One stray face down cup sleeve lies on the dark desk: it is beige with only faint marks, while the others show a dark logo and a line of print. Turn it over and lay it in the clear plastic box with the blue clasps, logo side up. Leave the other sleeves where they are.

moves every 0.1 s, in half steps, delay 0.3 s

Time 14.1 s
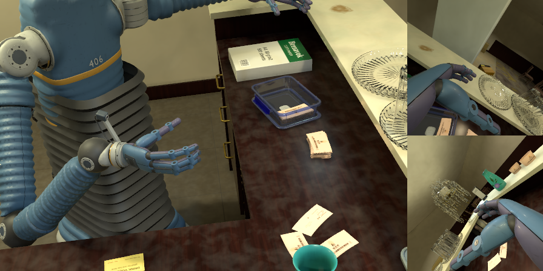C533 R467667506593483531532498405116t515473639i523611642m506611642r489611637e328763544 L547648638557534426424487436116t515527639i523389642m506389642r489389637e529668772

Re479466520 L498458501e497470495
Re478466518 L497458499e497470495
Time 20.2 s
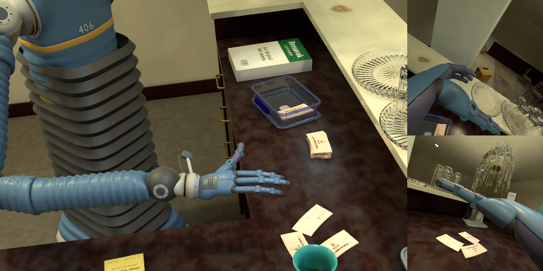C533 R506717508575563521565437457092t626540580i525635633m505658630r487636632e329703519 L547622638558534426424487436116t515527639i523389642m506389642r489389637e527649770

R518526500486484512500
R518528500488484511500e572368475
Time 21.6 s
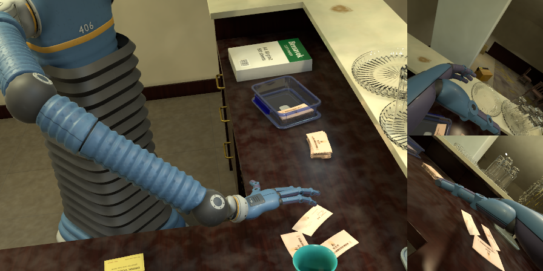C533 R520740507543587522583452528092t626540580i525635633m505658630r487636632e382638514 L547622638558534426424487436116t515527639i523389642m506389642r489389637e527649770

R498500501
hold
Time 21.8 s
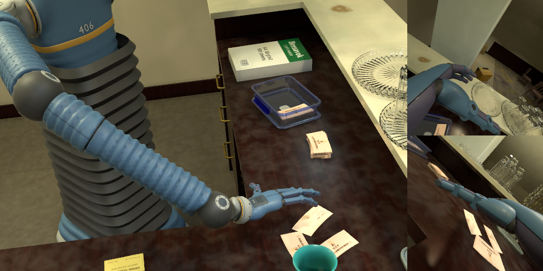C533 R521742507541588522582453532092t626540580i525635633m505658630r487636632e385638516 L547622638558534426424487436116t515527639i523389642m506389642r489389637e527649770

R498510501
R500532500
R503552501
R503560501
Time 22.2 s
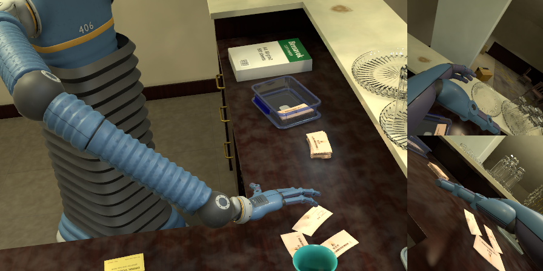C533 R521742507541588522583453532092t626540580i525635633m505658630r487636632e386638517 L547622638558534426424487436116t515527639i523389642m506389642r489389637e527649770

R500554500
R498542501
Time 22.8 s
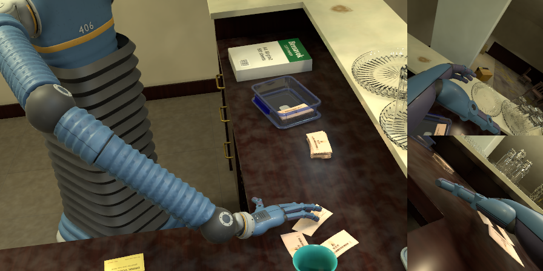C533 R521755507541588522583454532092t626540580i525635633m505658630r487636632e389649519 L547622638557534426424487436116t515527639i523389642m506389642r489389637e527649770

Ri499498501r499498501
Ri499496502r499496501
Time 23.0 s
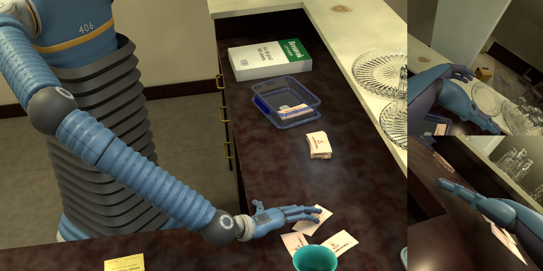C533 R522756507542588522583453532092t626540580i525635632m505658630r487636631e389651520 L547622638557534426424487436116t515527639i523389642m506389642r489389637e527649770

R497504499i499495502r500495502
R497508499r500495502
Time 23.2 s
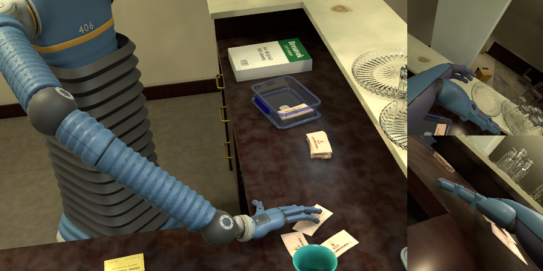C533 R522757507542588522582453532092t626540580i525636632m505658630r487637631e389651520 L547622638557534426424487436116t515527639i523389642m506389642r489389637e527649770

R497512499i500496502r500496503
Rr501496503
Ri501495503r501496504
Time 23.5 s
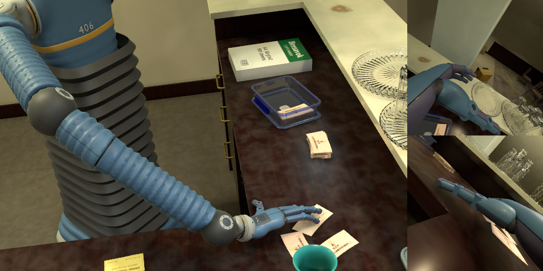C533 R522757507542588522582453532092t626540580i524635632m505658630r486635631e389651520 L547622638557534426424487436116t515527639i523389642m506389642r489389637e527649770

Ri501494504r501495504
Ri500493505r500494504
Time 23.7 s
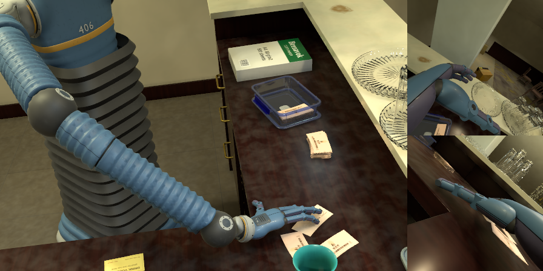C533 R522757507543588522582452532092t626540580i524635632m505658630r486636631e389652520 L547622638557534426424487436116t515527639i523389642m506389642r489389637e527649770

R497508504i499493505
R493506513i498492504r499493503
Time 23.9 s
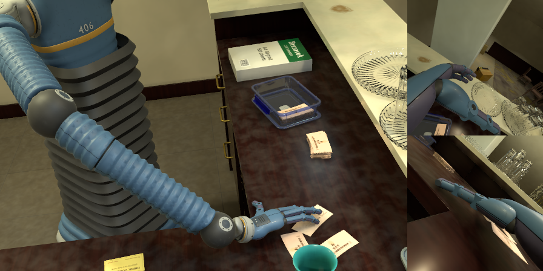C533 R522757507543588522582452532092t626540580i525635632m505658630r487636631e389652520 L547622638557534426424487436116t515527639i523389642m506389642r489389637e527649770

R486506525i498494503r498494502
R477506543500502504500i499497501r499496501
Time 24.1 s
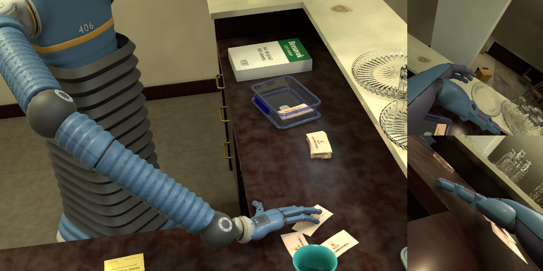C533 R522757507543587522582452531092t626540580i526635633m505658630r487636632e389652519 L547622638557534426424487436116t515527639i523389642m506389642r489389637e527649770

R469506554i502499499r501497500
R465506560497504504500i504501498r504498500
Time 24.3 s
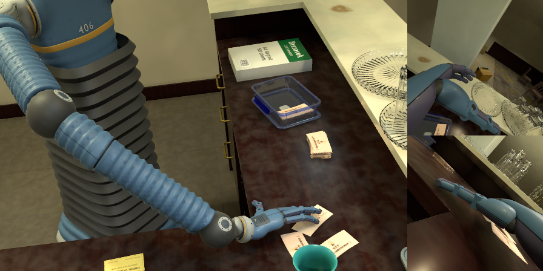C533 R522757508544587522582451531092t626540580i524634634m505658630r486635632e388652519 L547622638557534426424487436116t515527639i523389642m506389642r489389637e527649770

R466506562497504504500i506500499r506498500
R466506562499506503500i505500500r506498501
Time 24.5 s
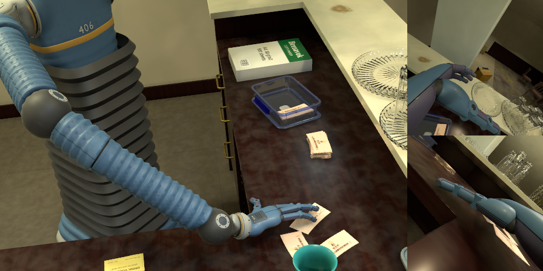C533 R520757511544587522582451530091t626540580i522634633m505658630r484635632e385651517 L547622638557534426424487436116t515527639i523389642m506389642r489389637e527649770

R466504562501506502500i502498502r504497503
R465504560501506502500i498496504r500495505
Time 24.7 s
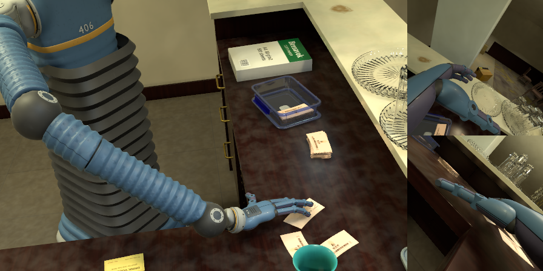C533 R517757517544588520583452529092t626540580i524635632m505658630r486635631e380650514 L547622638557534426424487436116t515527639i523389642m506389642r489389637e527649770

R466504562501506502500i494494505r496494506
R466506562501506502500i492493505r493493505
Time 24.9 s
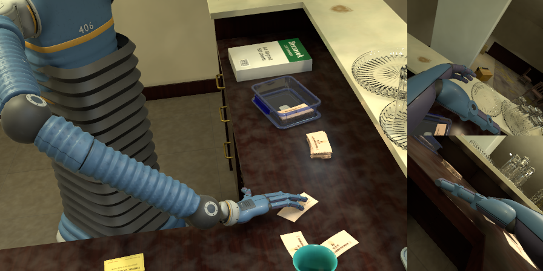C533 R513757523544588519584452527092t626540580i528636631m505658630r490636630e374651512 L547622638557534425424487436116t515527639i523389642m506389642r489389637e527649770

R467508564501506502500i493493504r494492504
R467508564499508503500i497494502r498494502
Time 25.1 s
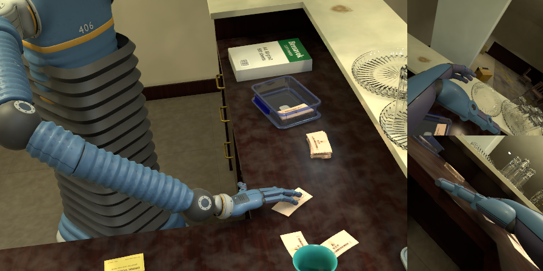C533 R510757529544588518584452525092t626540580i528636632m505658630r490637631e368653510 L547622638557534425424487436116t515527639i523389642m506389642r489389637e527649770

R465510565499508503500i504500499r504498499
R465510565499508503500i511503497r511501498
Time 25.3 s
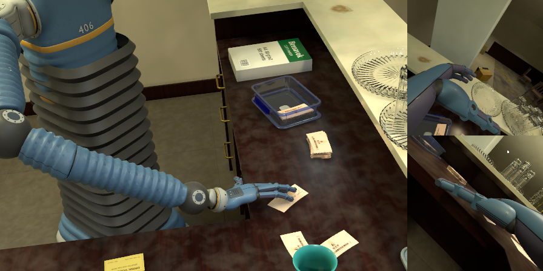C533 R507757535545588517585452522092t626540580i522635633m505658630r484636633e361658508 L547622638557534425424487436116t515527639i523389642m506389642r489389637e527649770

R467508564501508502500i511501498r511500498
R469504563501508502500i511498499r511497500
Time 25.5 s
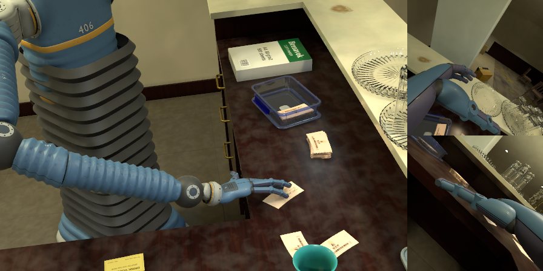C533 R504756541546588516585452520091t626540580i518634634m505658630r480635633e354667508 L547622638557534425424487436116t515527639i523389642m506389642r489389637e527649770

R468502561499510503500i505496502r505494502
R468502561499510503500i498494504r498493504
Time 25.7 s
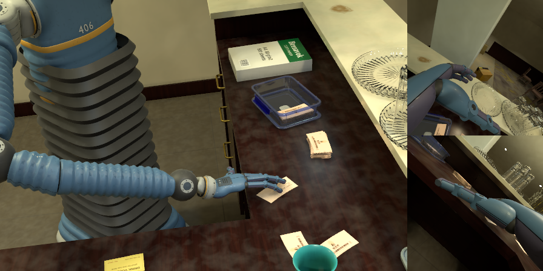C533 R501757547546588514586452517093t626540580i524637631m505658630r486637630e346678510 L547622638557534425424487436116t515527639i523389642m506389642r489389637e527649770

R468504561500510500500i489495505r490493506
R468506561500510500500i488495505r489494506
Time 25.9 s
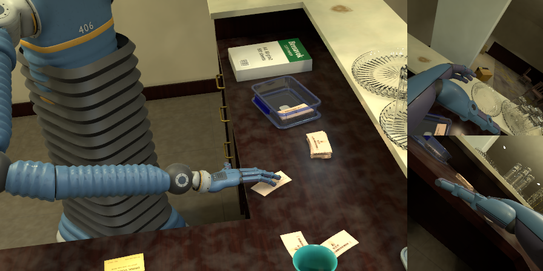C533 R498757553546588513587452514093t626540580i531636630m505658630r493637629e340687513 L547622638557534425424487436116t515527639i523389642m506389642r489389637e527649770

R467506564501510502500i489494504r489493506e465582551
R469506563499510503500i493494504r494493505e466584557
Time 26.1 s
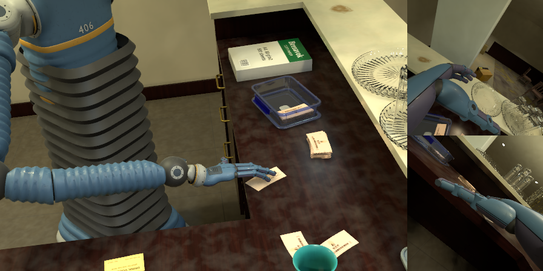C533 R495757559546588511588453511092t626540580i532635631m505658630r493636630e336696516 L547622638557534425424487436116t515527639i523389642m506389642r489389637e527649770

R468508561499510503500i501494503r502493504e470582560
R472510559499510503500i510500500r512496501e471590575
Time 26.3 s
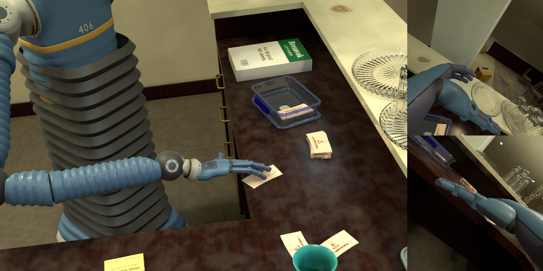C533 R492757565547588509588452507092t626540580i522635633m505658630r484636632e331705521 L547622638557534425424487436116t515527639i523389642m506389642r489389637e527649770

R474510556499510503500i512505496r511501498e470606600
R478508549499508503500i512505495r511503496e472608613
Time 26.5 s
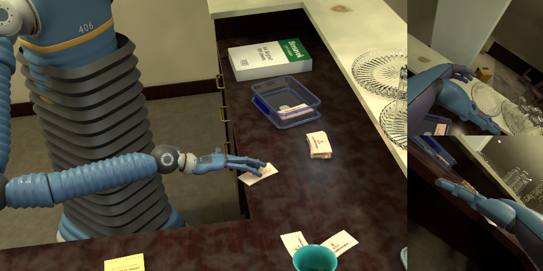C533 R489756571548588508588452504091t626540580i516634634m505658630r477636633e327714527 L547622638557534425424487436116t515527639i523389642m506389642r489389637e527649770

R479506538499506503500i511504495r510502496e478592607
R485494523501504502500i501499500r506499498e488558573
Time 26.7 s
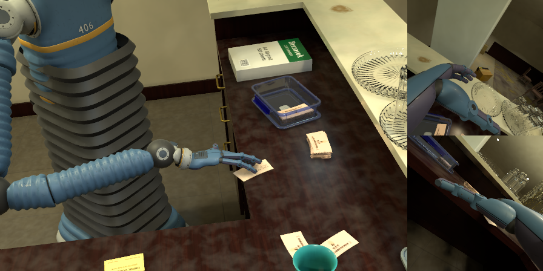C533 R486757576548588505588452501092t626540580i520635633m505658630r482636633e324723534 L547622638557534426424487436116t515527639i523389642m506389642r489389637e527649770

R492478511i494496503r498495502e499520525
R496470500500498496500i492496504r493497503
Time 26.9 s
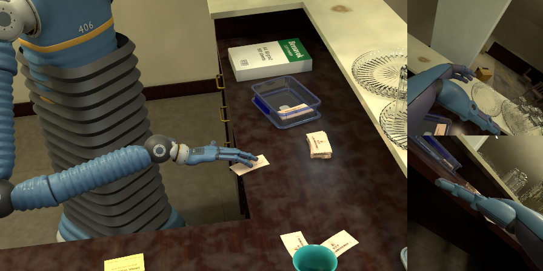C533 R484757581548588504588452498093t626540580i529638630m505658630r489638630e321734546 L547622638557534426424487436116t515527639i523389642m506389642r489389637e527649770

R496470496504492485500r493499503
R494478492505488479500i498499501
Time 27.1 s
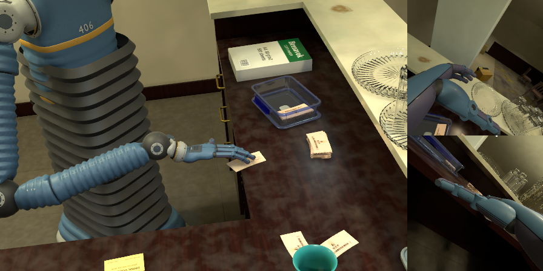C533 R482757584547588504588453496094t626540580i533639628m505658630r495638628e319741554 L547622638557534426424487436116t515527639i523389642m506389642r489389637e527649770

R493484490504486478500
R494490492504490482500
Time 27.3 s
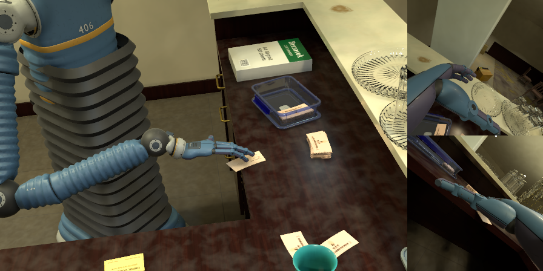C533 R482754584548588504588452497092t626540580i527636631m505658630r491635630e319741554 L547622638557534426424487436116t515527639i523389642m506389642r489389637e527649769

R496496496
hold
